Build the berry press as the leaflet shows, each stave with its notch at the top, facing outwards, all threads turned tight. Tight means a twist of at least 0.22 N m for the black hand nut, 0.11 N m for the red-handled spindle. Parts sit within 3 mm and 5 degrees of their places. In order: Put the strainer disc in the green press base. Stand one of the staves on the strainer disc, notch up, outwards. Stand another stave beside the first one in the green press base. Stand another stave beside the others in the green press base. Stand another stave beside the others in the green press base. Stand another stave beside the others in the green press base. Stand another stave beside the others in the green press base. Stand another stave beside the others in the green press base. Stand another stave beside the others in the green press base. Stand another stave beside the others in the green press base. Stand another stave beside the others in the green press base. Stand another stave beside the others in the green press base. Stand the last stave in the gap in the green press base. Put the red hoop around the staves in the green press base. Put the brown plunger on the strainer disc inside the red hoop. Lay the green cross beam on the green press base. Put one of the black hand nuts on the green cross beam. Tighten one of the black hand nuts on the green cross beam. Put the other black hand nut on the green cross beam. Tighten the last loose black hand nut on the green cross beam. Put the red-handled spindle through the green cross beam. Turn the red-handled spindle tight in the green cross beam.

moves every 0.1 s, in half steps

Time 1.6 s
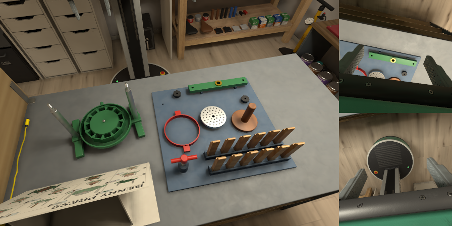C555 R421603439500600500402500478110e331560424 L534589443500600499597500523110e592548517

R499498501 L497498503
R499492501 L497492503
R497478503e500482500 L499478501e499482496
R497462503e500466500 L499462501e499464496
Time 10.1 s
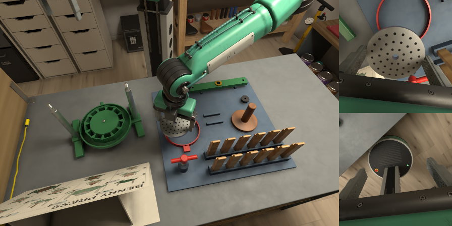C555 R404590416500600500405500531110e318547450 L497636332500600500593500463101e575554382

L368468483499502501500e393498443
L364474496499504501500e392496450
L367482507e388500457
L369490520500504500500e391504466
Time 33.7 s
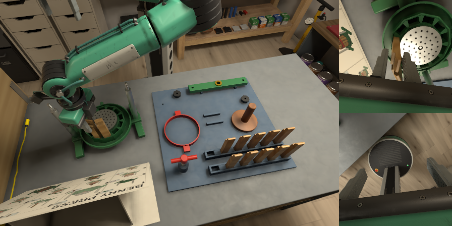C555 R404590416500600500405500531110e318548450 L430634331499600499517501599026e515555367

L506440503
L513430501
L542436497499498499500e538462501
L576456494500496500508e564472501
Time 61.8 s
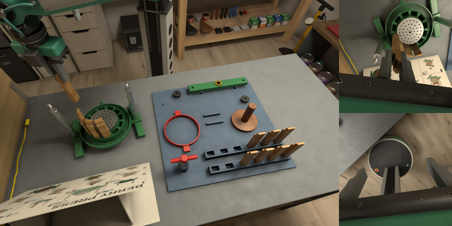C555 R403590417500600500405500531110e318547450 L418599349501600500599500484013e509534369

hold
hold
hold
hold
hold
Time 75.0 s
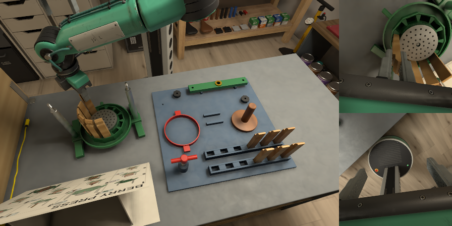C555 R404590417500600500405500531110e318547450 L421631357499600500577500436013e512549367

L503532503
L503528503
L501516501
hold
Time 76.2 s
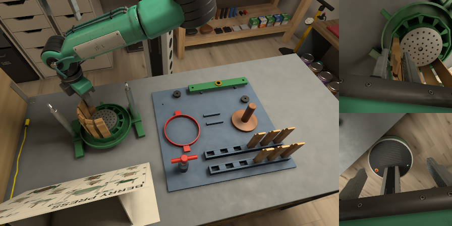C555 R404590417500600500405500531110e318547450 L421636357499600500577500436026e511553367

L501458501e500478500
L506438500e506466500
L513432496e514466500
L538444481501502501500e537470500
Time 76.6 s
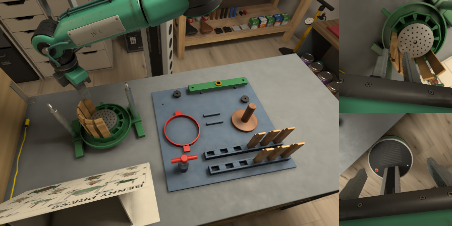C555 R404590417500600500405500531110e318547450 L423623356499600500577500436026e513546367

L568462465501504501508
L597476455500508500500
L613484451500512500500
L623490449500516500500e602498510
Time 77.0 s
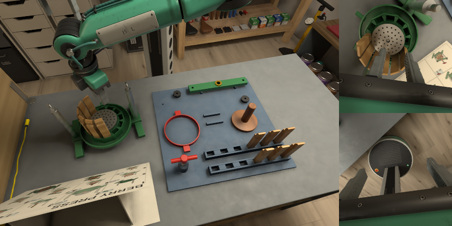C555 R404590416500600500405500531110e318547450 L444619346499600500572501431034e531543368

L625494452500520500500e595496515
L626498458500520500500e595502520
L623502464501520499500e591508525
L623502464500520497500e587508529
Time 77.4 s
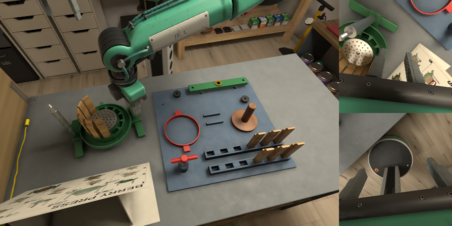C555 R404590417500600500405500531110e318547450 L471619336499600501561501421034e553543372

L626504466499520499500e585510533
L628506469500520500500e580506536
L627506473500520500500
L626506475499520499500
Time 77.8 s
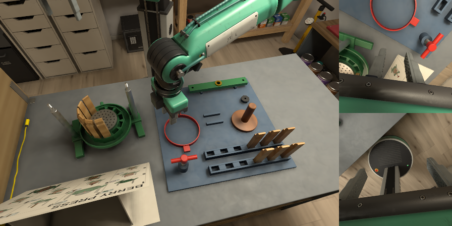C555 R404590416500600500405500531110e318547450 L499621329499600500548501412034e572545381

L626508478499520499500
L629508481500520500500e561510543
L629510483500520500500e556506543
L627510488499522499500e551506545
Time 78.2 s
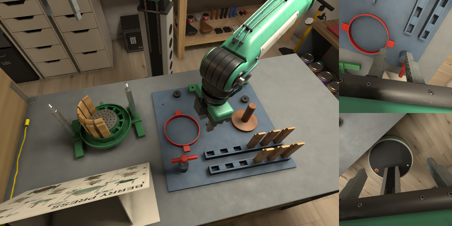C555 R404590416500600500405500531110e318547450 L527623324499600500534501406034e587547391

L627512490499520499500e547512543
L627512493500518500500e541512541
L626514497500518500500
L615516500499514499500
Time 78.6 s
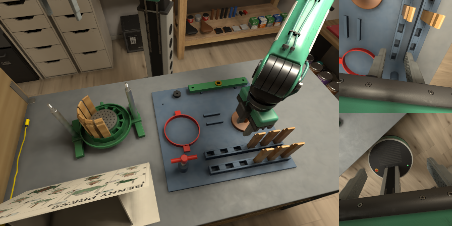C555 R404590416500600500405500531110e318547450 L555627323499600500521501402034e598549402

L599514502499508499500
L569512504
L540510505
L517506506
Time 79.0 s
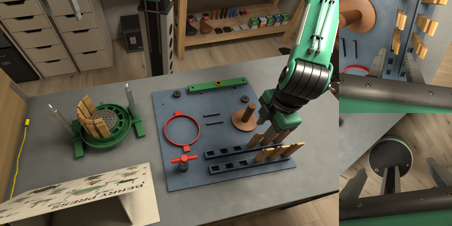C555 R404590416500600500405500531110e318547450 L568630323499600500518500402034e602551408

hold
hold
hold
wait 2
L494496503
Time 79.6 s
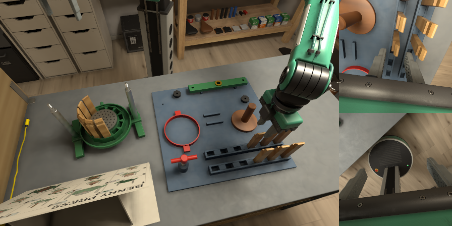C555 R404590416500600500405500531110e318547450 L569630323500600500519500402034e602551408

hold
hold
hold
L503514503
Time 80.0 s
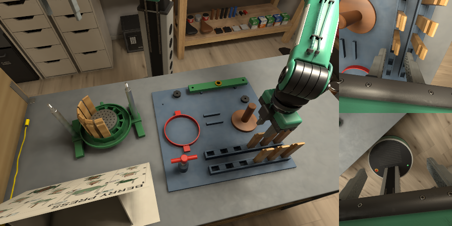C555 R404590416500600500405500531110e318547450 L568630323499600500519500402034e602551408

L504532501500502500500
L503544503
L500546503e489504480
L500538503e487504485
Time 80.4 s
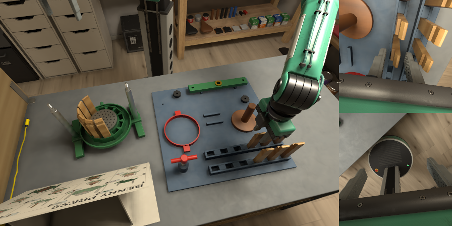C555 R404590416500600500405500531110e318547450 L569640323499600500518501402034e601553406

L500524503499500499500
L499512504
hold
hold
L500496503500500500473
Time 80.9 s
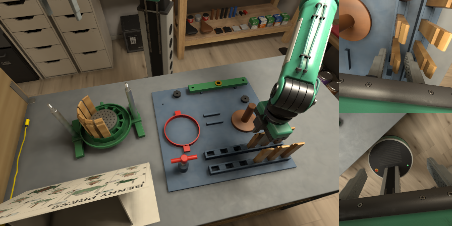C555 R404590416500600500405500531110e318547450 L569643323500600500518500402034e600554405

hold
hold
L497498503
hold
hold
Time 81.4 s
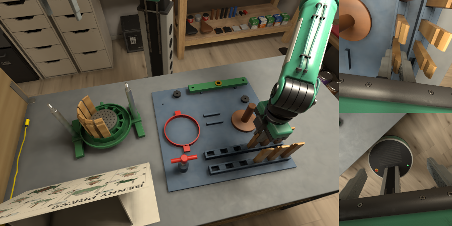C555 R404590416500600500405500531110e318547450 L569643323500600500518500402013e600554405

L499476501
L497452503
L489434503
L473428502
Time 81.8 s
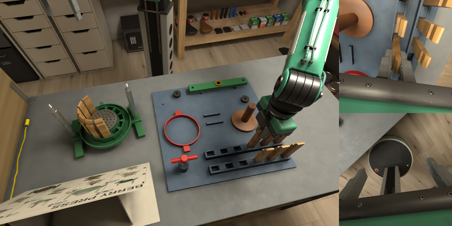C555 R404590416500600500405500531110e318547450 L568635323500600500518500402013e601552407

L439432502
L404442504e476480471
L380450505500498500500e463478455
L370454510500496500500e459478454
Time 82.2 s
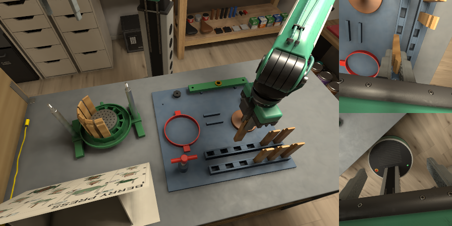C555 R404590416500600500405500531110e318547450 L550622323500600500518500402013e598548402

L369458517500494500500
L369462520500494500500
L366464522501494501500
L364466527501494501500e433476445
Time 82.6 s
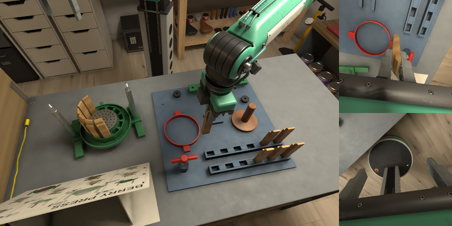C555 R404590416500600500405500531110e318547450 L521614327500600500523500403013e587545392

L366468531500494500500
L369468534500496500500
L367470538500496500500
L370472538500494500500e415480453
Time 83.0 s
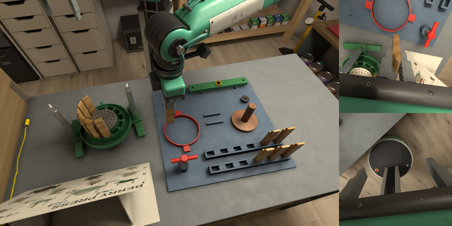C555 R404590416500600500405500531110e318548450 L493608333501600500526500404013e572540382

L369472542499494501500e411474457
L372474545499494501500e406478461
L375476551500494500500e401488464
L376478552501494501500e398488470
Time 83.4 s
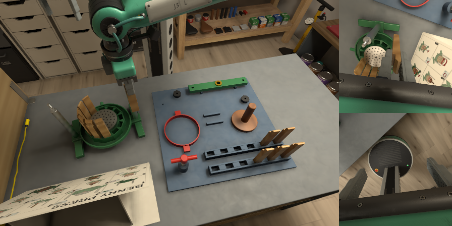C555 R404590416500600500405500531110e318547450 L465602343501600500531500405013e552535373

L377480556501496501500e395486475
L379480558499496501500e392486481
L389484559499496501500e399488488
L403488556
